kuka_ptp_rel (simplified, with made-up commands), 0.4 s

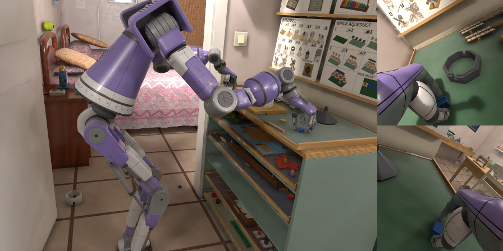R joints 62 26 -19 85 3 -87 58, 616 -315 828, 4 4 -100, 70 -71 0, 19, tips 14 23 124, 15 71 125, 6 44 74, -10 40 66. L joints 54 44 -25 101 29 -73 43, 570 290 833, 3 -8 -100, -97 -25 0, 15, tips 15 -26 124, 15 -68 126, 6 -43 74, -10 -40 67. Torso joints 408. Base. Camera -161 -1262 1235, 29 89 -35, 96 -29 5

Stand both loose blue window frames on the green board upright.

R: PTP_REL {A1 10.82, A2 -5.67, A3 -10.49, A4 -15.76, A5 -7.94, A6 -8.27, A7 -5.79}
R: GRIP(19.4)
L: PTP_REL {A1 7.86, A2 -5.20, A3 -11.43, A4 -2.02, A5 -14.85, A6 -13.41, A7 -2.19}
L: GRIP(14.9)
